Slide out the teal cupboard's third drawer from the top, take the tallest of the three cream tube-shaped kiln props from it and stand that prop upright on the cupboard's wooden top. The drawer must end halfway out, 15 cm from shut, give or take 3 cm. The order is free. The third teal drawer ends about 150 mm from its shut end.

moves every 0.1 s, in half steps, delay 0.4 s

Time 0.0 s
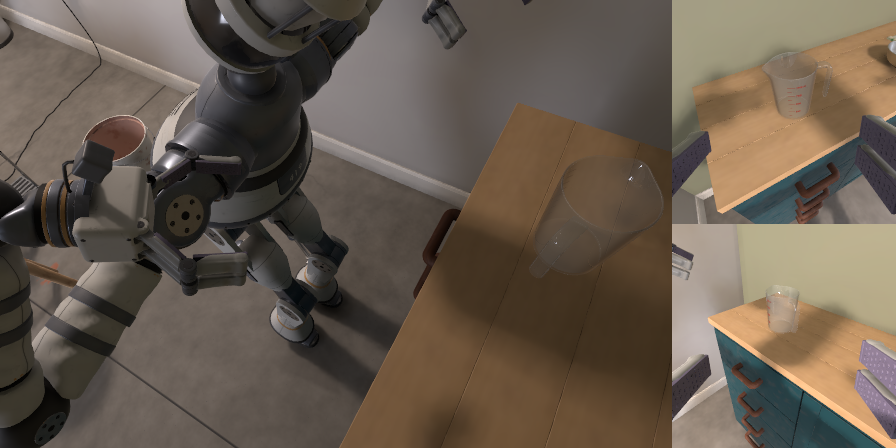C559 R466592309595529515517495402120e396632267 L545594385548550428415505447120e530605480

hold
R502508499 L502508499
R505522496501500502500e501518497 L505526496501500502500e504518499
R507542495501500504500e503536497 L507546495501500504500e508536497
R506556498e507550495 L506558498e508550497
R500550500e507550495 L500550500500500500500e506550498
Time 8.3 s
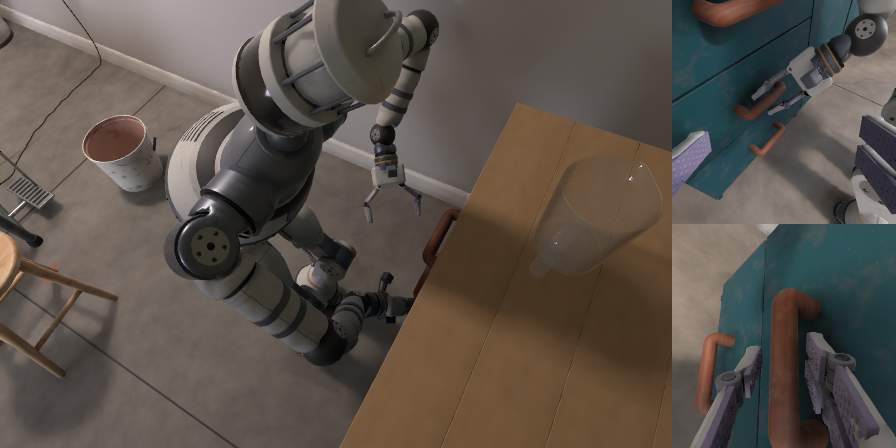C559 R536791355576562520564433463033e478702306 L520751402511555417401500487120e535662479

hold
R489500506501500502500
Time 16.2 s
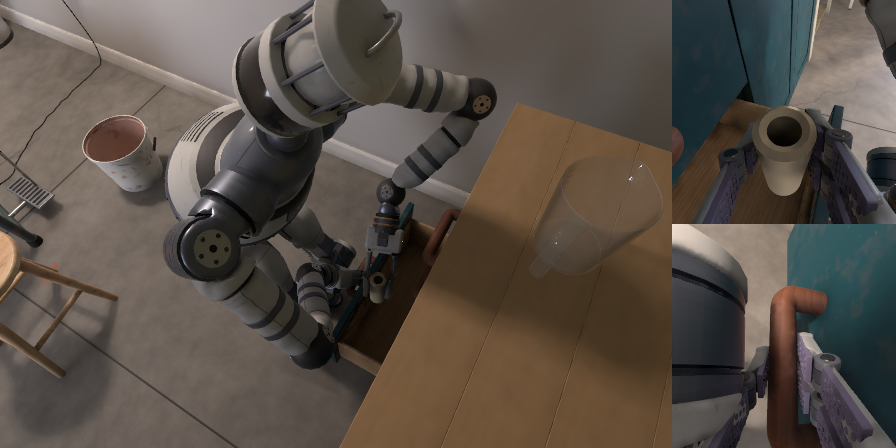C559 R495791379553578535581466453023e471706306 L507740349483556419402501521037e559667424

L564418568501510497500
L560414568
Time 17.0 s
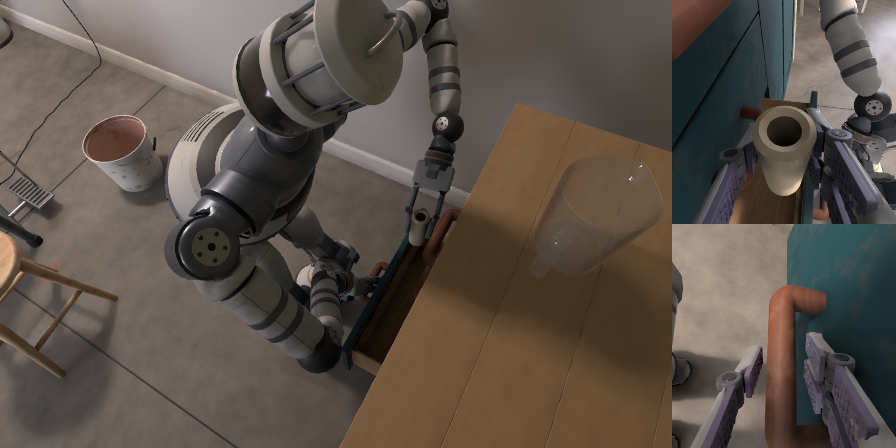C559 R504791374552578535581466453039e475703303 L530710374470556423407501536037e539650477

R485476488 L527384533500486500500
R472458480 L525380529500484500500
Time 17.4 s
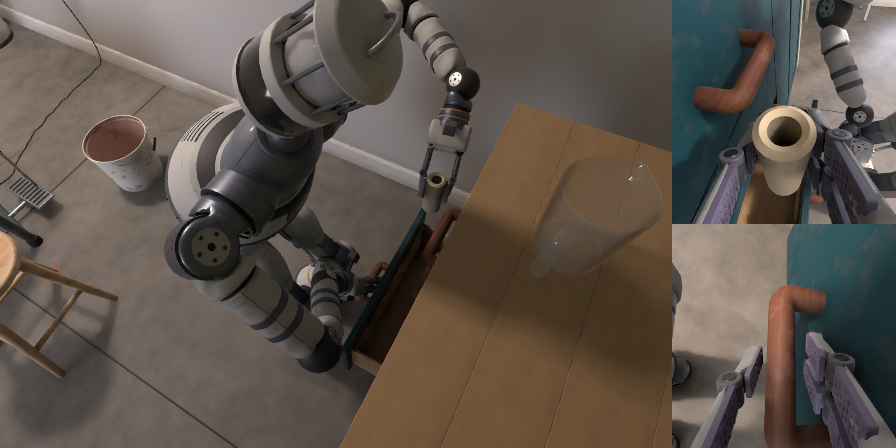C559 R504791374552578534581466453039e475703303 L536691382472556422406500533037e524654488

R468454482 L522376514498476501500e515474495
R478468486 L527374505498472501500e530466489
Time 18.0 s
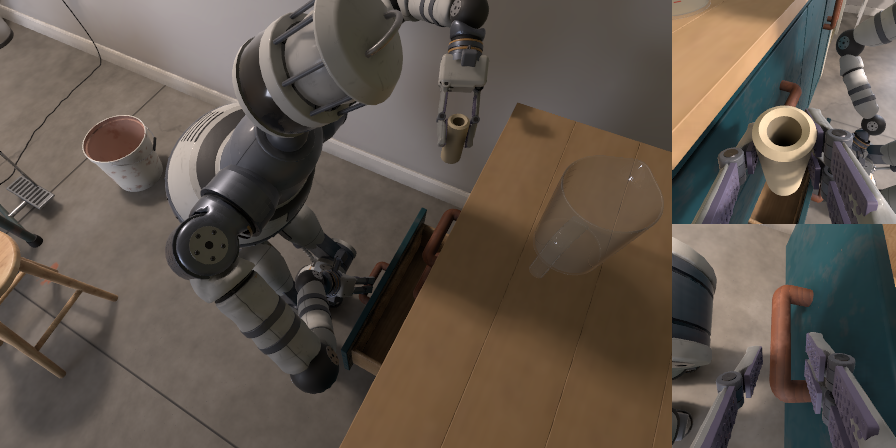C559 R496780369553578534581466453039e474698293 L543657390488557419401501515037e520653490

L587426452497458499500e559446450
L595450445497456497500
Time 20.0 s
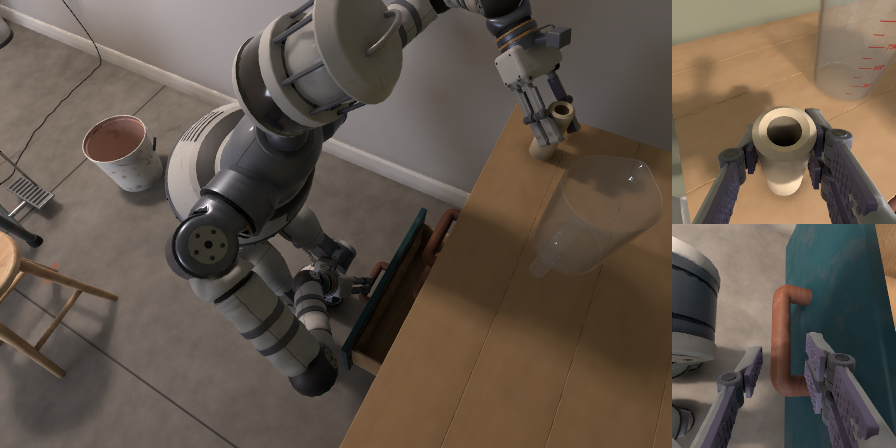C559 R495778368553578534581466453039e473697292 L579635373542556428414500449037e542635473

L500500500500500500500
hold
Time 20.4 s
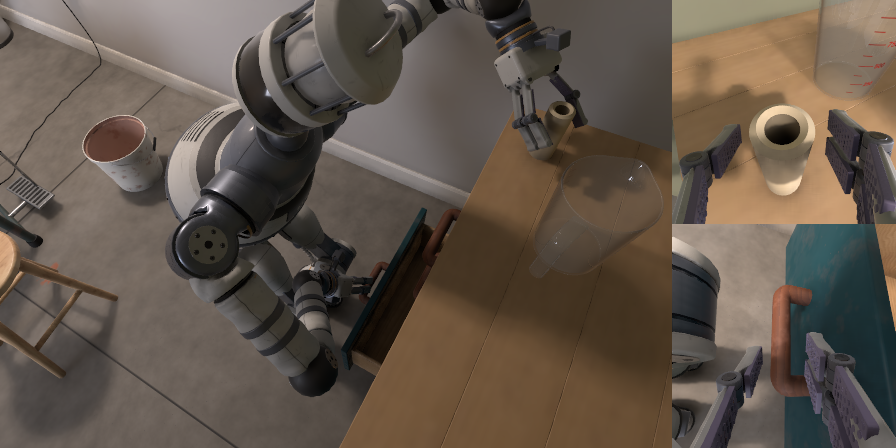C559 R495778368553578534581466453039e474697292 L578636373542556428414500449077e542635473

L495492510
L485478529
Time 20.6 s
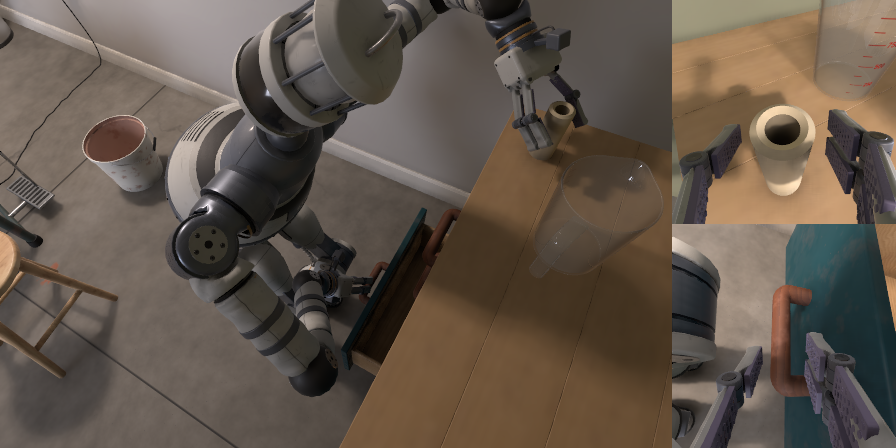C559 R495778368553578534581466453039e474697292 L578636373542556429414500449081e542635473

L470458553
L458444572
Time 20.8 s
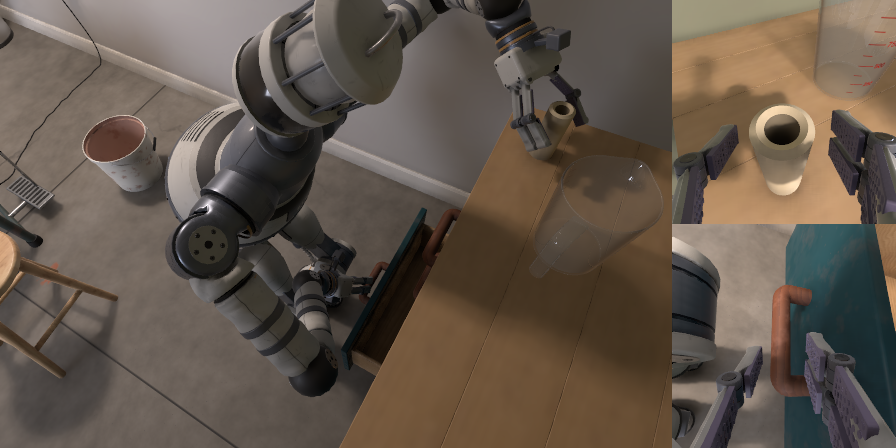C559 R495778368553578534581466453039e474697292 L578636373542556429414500449082e542635473

L453438578e474512528
L456442575e479510520
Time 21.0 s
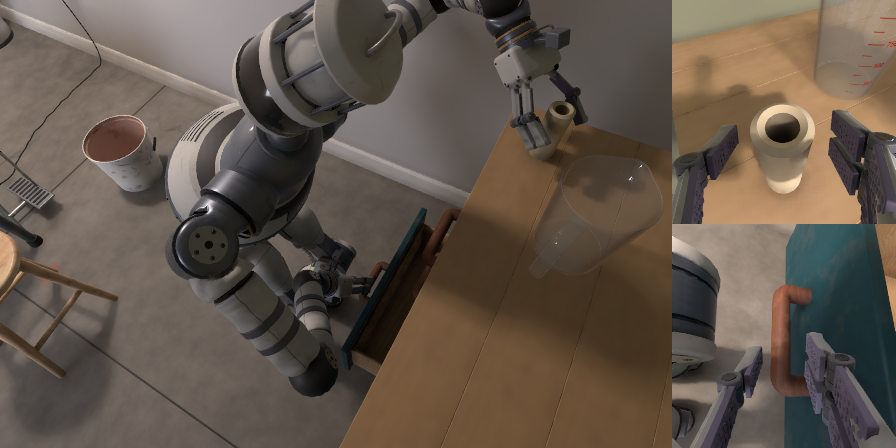C559 R495778368553578534581466453039e474697292 L578635374542556429414500449082e542635473

L468458554e491506510
L483476529
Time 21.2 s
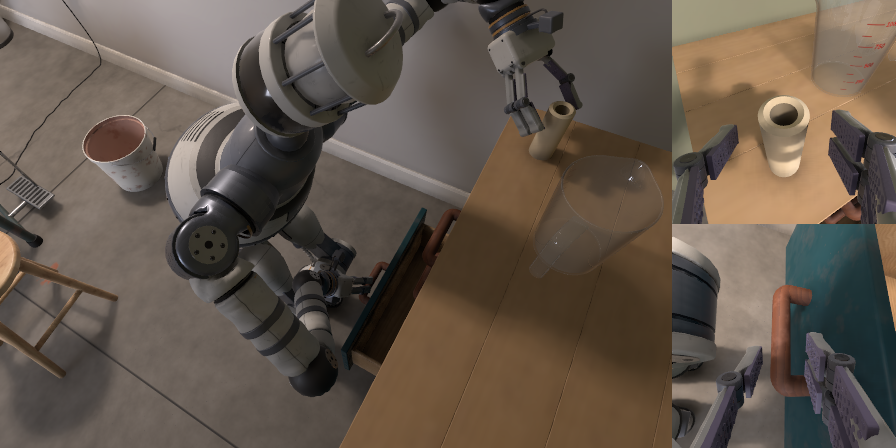C559 R495778368553578534581466453039e474697292 L575631380542556429414500449082e539636475

hold
L500500500
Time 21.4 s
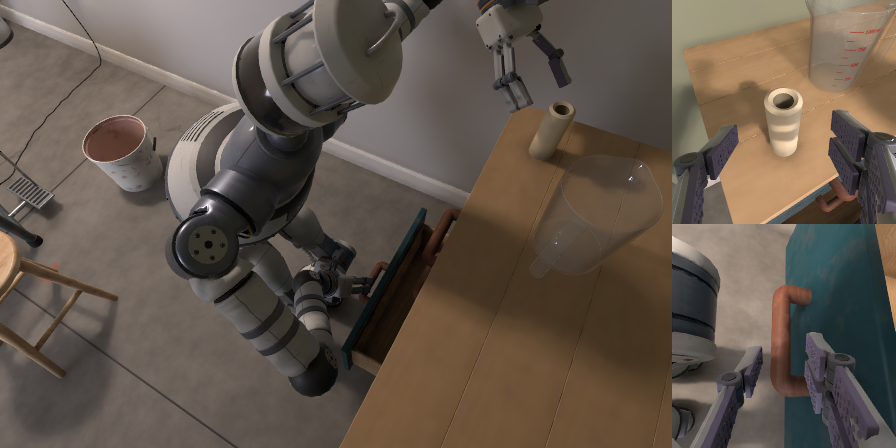C559 R495778368553578534581466453039e474697292 L570625387543555428414500449082e536637479

hold
hold
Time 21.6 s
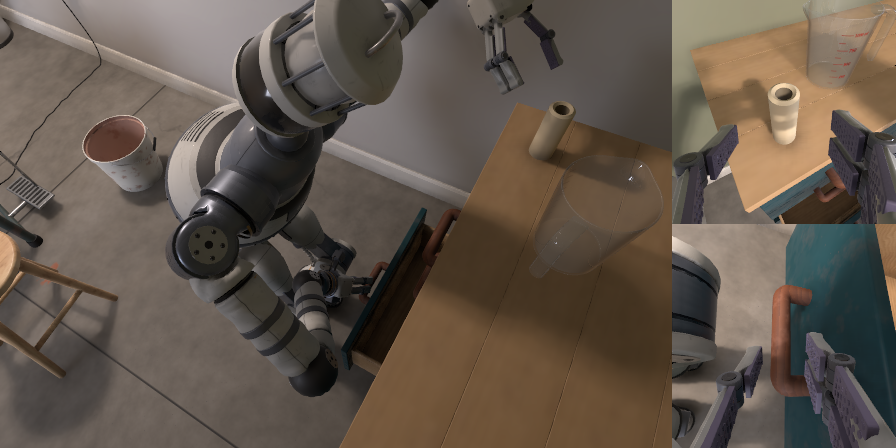C559 R495777368553578534581466453039e474697292 L567621392542555428414500449082e535638480

hold
hold
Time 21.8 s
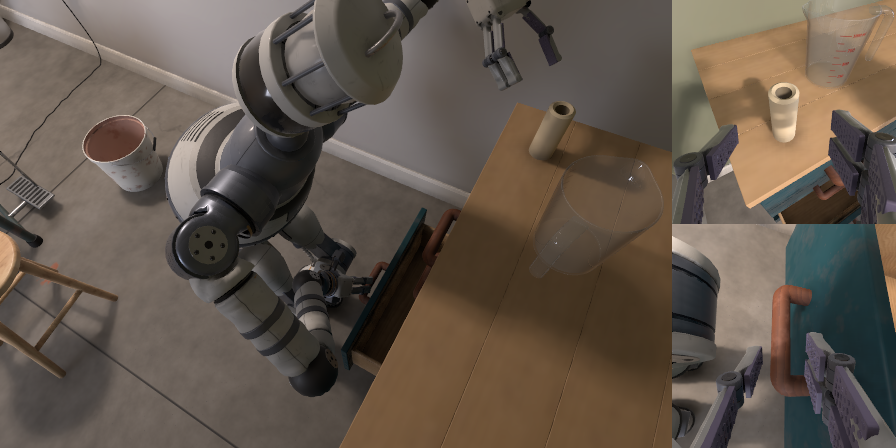C559 R495778368553578534581466453039e474697292 L567621393542556428414500449082e535638480

hold
hold
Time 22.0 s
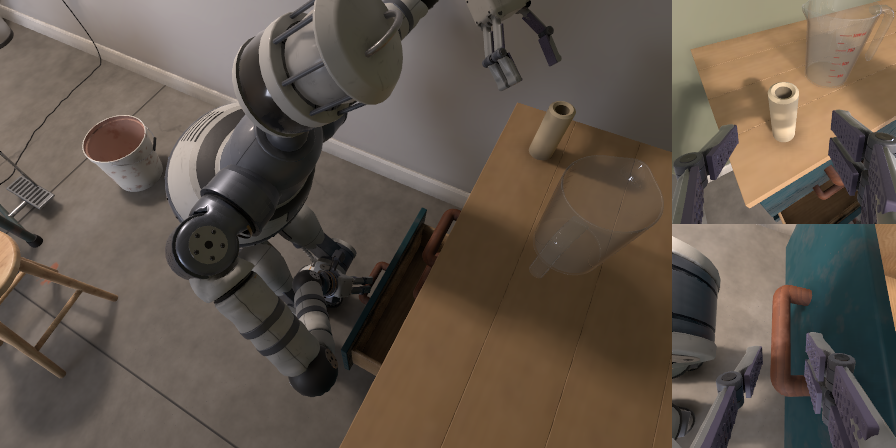C559 R495778368553578534581466453039e474697292 L567621393542556429414500449082e535637480

hold
hold
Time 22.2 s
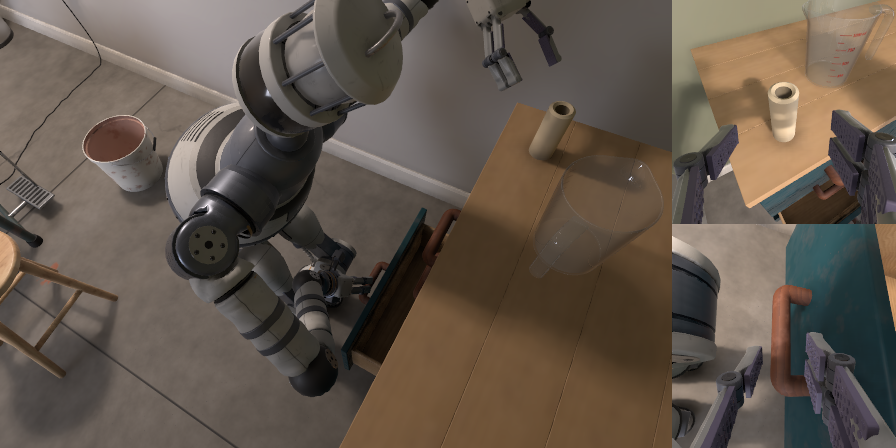C559 R495778368553578534581466453039e474697292 L567621393542556429414500449082e535637480

hold
hold
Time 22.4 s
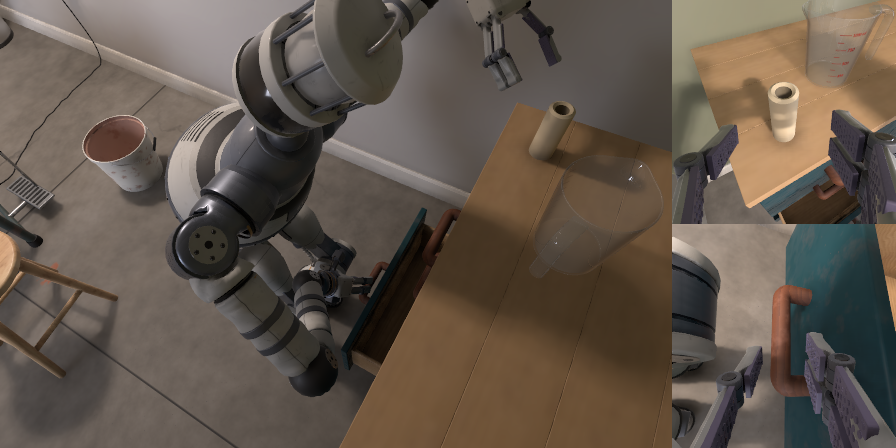C559 R495778368553578534581466453039e474697292 L567621393542556429414500449082e535637480

done
